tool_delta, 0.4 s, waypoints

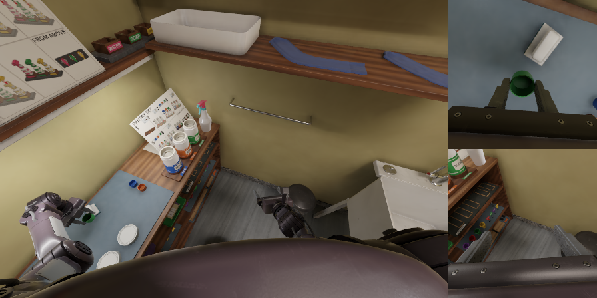R 200 663 261, -9 62 78, 99 0 12, 104. L -665 774 175, 0 100 0, 19 0 98, 41. Base. Head -7 53. Camera 1650, 0 80 61, 100 0 0

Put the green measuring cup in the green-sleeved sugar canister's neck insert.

R500500501 L526586377500500449497 B500500500
